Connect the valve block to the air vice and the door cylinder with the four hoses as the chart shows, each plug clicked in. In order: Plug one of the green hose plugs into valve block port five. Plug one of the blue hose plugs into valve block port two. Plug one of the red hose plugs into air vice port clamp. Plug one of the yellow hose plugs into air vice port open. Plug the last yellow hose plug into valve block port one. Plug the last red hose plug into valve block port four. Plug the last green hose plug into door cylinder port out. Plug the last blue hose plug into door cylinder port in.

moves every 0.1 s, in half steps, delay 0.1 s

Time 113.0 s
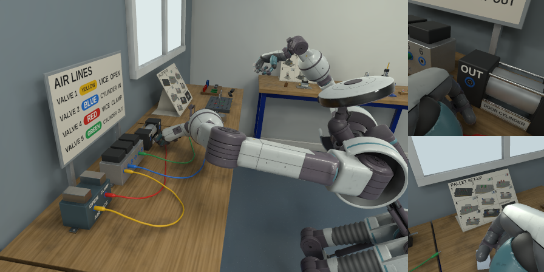C525 R583588640454579459433500574008t524538633i526578635m509555593e710624659 L458667575465578552583500556011t524464633i526420635m509446593e522608452

L494508506
hold
hold
hold
hold
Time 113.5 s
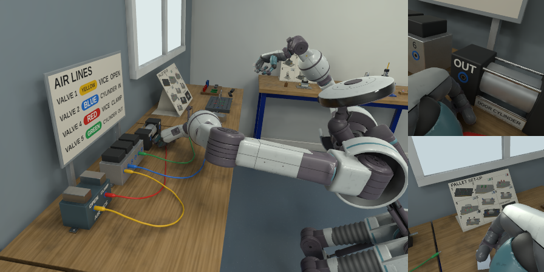C525 R583588640454579459433500574008t524538633i526578635m509555593e710624659 L457669576464578552582500557011t524464633i526420635m509446593e522609454

hold
hold
L500502500
L500504500
L500508500
L500510500
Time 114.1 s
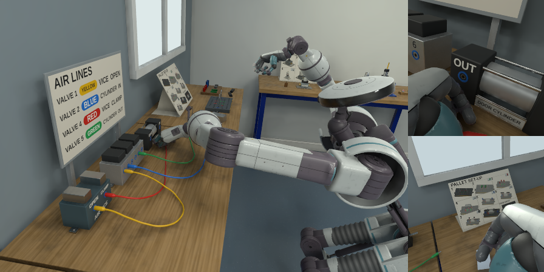C525 R583588640454579459433500574008t524538633i526578635m509555593e710624659 L457669576464578552582500557011t524464633i526420635m509446593e522609454

L500512500m500499500
L500500500
hold
L497500501m499500501
hold
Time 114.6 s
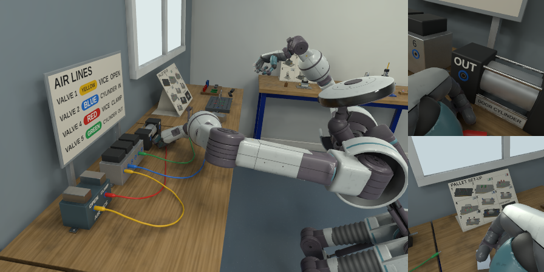C525 R583588640454579459433500574008t524538633i526578635m509555593e710624659 L457670576464578552582500557012t524464633i526420635m509445592e522610454

hold
Lm500500501
hold
L499502502
Lt500498500i500502500
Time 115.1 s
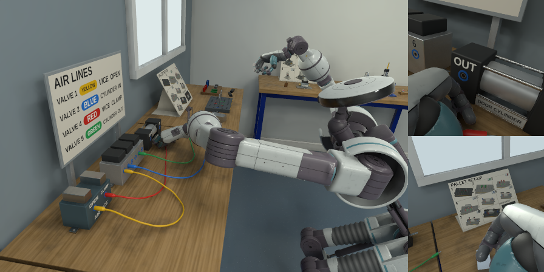C525 R583588640454579459433500574008t524538633i526578635m509555593e710624659 L457669576464578552582500557012t524465633i526420635m508446593e522610454

Lt500495500i500505500
hold
Li501505500
Lt500501500i501505500
Lt500503500i501505500
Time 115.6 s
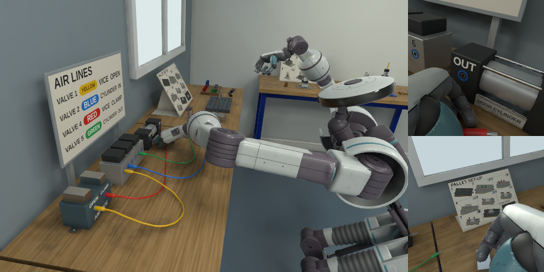C525 R583588640454579459433500574008t524538633i526578635m509555593e710624659 L457669577464578552582500557004t524460633i527425635m508446593e522610454

Li500505500
L500502500i500505500
Li500502500
Lt500492498i501505497m500500499
Lt501483494i502512493m501500496
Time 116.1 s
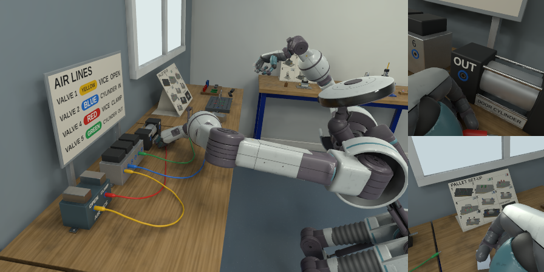C525 R583588640454579459433500574008t524538633i526578635m509555593e710624659 L457670576464578552582500557005t524463633i527431636m508446593e522610454

Lt503477489i504518488
Lt503478489i504519488m500500496
Li504518489m500500496
Lt501483492i503515492m500500496
Lt500487494i502511494m500500496
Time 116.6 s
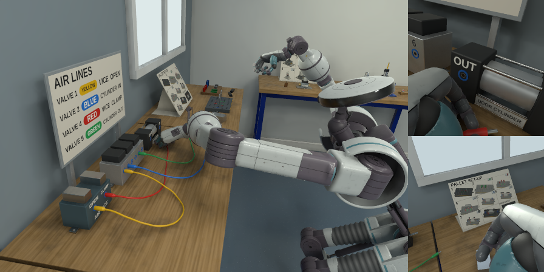C525 R583588640454579459433500574008t524538633i526578635m509555593e710624659 L457670576464578552582500557000t525459633i528432635m509446586e522610454

Lt501489495i502510495m500500496
Lt501486493i502512493m500500496
Lt502485493i503513493m500500496
Lt501484492i503514492m500499497
Lt502482490i503516490
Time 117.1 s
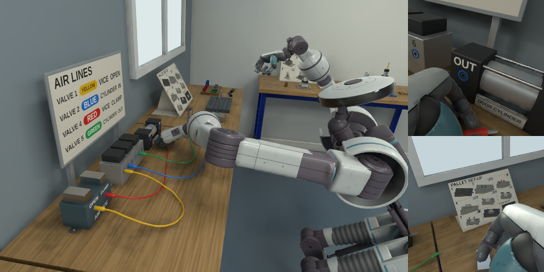C525 R583588640454579459433500574008t524538633i526578635m509555593e710624659 L457670576464578552582500557000t525459634i531432635m509445580e522610454

Lt501484492i499515491m500499499
Lt502482491i503516490
Lt503480490i504518489
Lt503479489i504519488
hold
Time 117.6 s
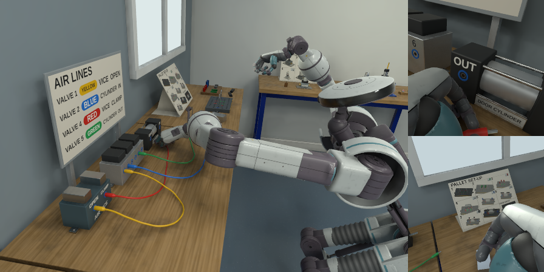C525 R583588640454579459433500574008t524538633i526578635m509555593e710624659 L457670576464578552582500557000t524458633i527432635m509444579e522610454

L500496500
L503488499503498499500
L506470497504494498500t503482491i504517490
L511452493502492497500t502486493i503514492m500499498
L513438489503490495500t501490495i502510494
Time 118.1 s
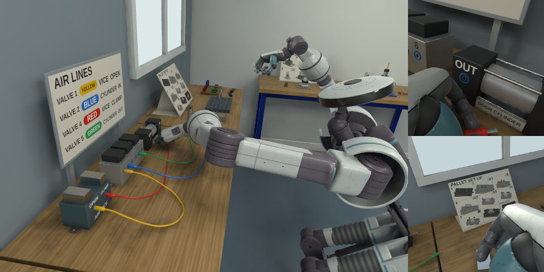C525 R583588640454579459433500574008t524538633i526578635m509555593e710624659 L458665576464577552581498559000t525458633i527432635m509444579e522607453

L515432486504488493500t501490496i502509495m500500499
L513438473505484491500t501488494i502511493m500501501
L512452456506480490500t502486493i503513492
L506470434507476488500t502484492i503515491
L500486417508472486500t503481490i504517489e501490450
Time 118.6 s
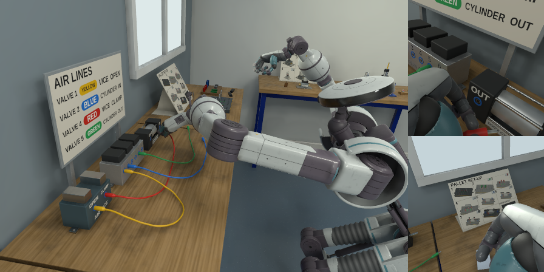C525 R583588640454579459433500574008t524538633i526578635m509555593e710624659 L461650568462577551571489570000t525459633i529432635m509444578e523600447

L491496404509468484500t503479489i503519487e501498443
L487500402508468482500i504519487e502502441
L484504400508468482500e503506439
L484502400509468484500e505504440
L482504399509468484500
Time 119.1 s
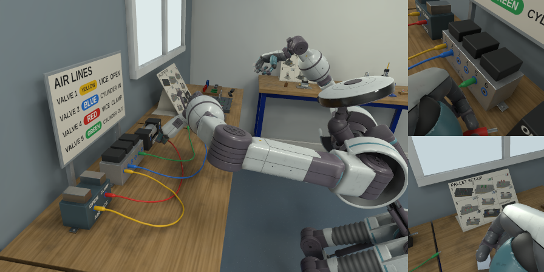C525 R583588640454579459433500574008t524538633i526578635m509555593e710624659 L459649542459578547545473585000t525458633i527432635m509444578e524601430

L482504399508468482500
L481506406508470482500
L479510416509472484500
L475518435507476488500i504519488
L471524458503482490500t503481490i504518489
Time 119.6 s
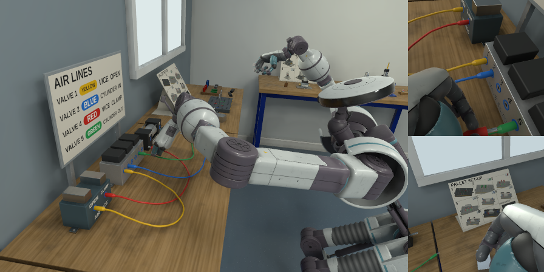C525 R583588640454579459433500574008t524538633i526578635m509555593e710624659 L454650517458580543516460590000t525458633i527432635m509444578e525605416

L470530480501488494500t503480489i504519487
L472532496502492497500
L480526502501496498500
L487516502500498500500
L493508500500498500500t502482491i503517489
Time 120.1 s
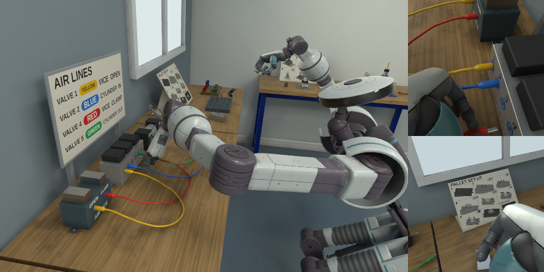C525 R583588640454579459433500574008t524538633i526578635m509555593e710624659 L447658514458581541506458590000t525458633i528432635m509444578e524609418

Lt501486493i502514492m500499499
Lt501490495i502510494
Lt501491496
Lm500500501
hold
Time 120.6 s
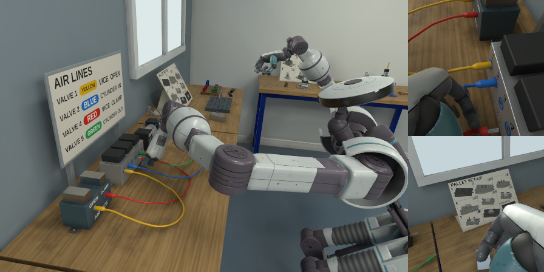C525 R583588640454579459433500574008t524538633i526578635m509555593e710624659 L446658514457581540505458590001t525459634i530432635m509443577e524609419

hold
L495500501500502496500
L492498502500502488500
L491498504499500486500
L491498504498500487500
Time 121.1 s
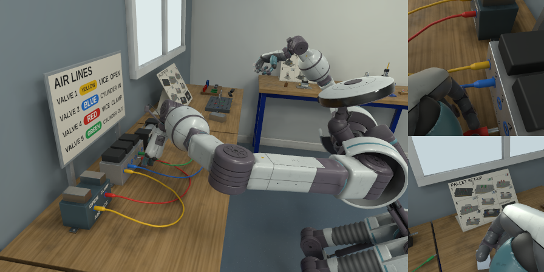C525 R583588640454579459433500574008t524538633i526578635m509555593e710624659 L445658514462583541504457590001t525459634i529432635m509443578e524609421

L495500501t502488495i501511493
Lt501489495i500511494
Lt501491496i499509495
hold
hold
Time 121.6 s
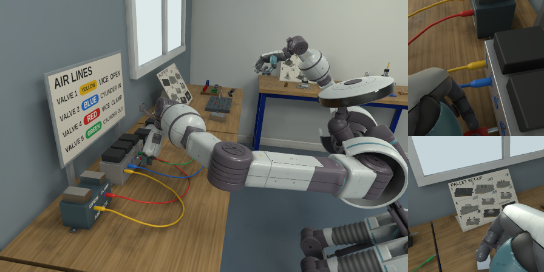C525 R583588640454579459433500574008t524538633i526578635m509555593e710624659 L444658514466585540502458591001t525459633i527432635m509443578e523609423

L499500502500502500500
L497498501501504503500
L496498500501504503500
L491500499
L488500500500502500500
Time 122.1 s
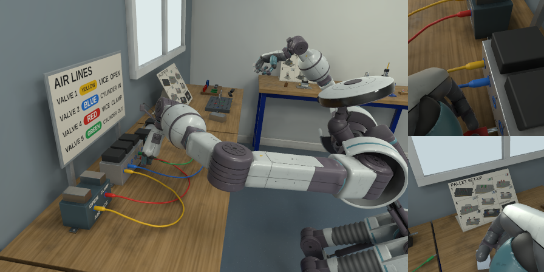C525 R583588640454579459433500574008t524538633i526578635m509555593e710624659 L444658514466585541504458591001t525459633i527432635m509443578e523609423

L489500503
L492500502
L501500498t502489495i502511493
hold
Lm500501500
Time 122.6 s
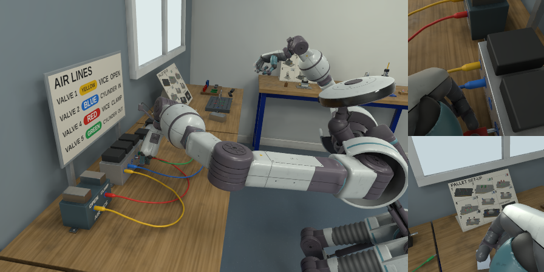C525 R583588640454579459433500574008t524538633i526578635m509555593e710624659 L443658514466584541505458591001t525459633i527432635m509443578e523609423

hold
L500500500
hold
Lt502491496i502509494
L503500499
L505500499500504500500
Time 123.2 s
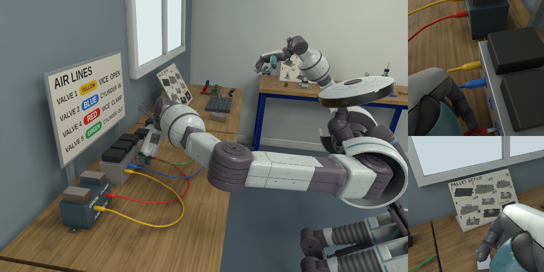C525 R583588640454579459433500574008t524538633i526578635m509555593e710624659 L443658514466585541505458591000t526459633i527432635m509444578e523609423

L505502499501506498500i502509495
L505502499
L503502499500502500500
hold
hold
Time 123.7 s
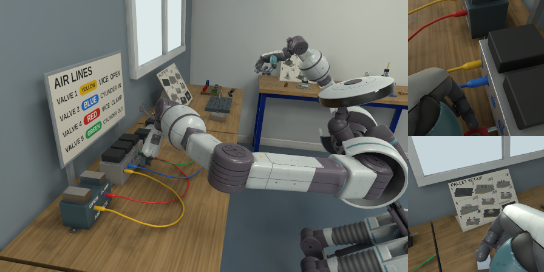C525 R583588640454579459433500574008t524538633i526578635m509555593e710624659 L444658514468585542508458590000t526459633i528432635m509444578e523609421

hold
L501498498501502503500
L501498498500506507500
L501500498501506510500
L503500499500506507500
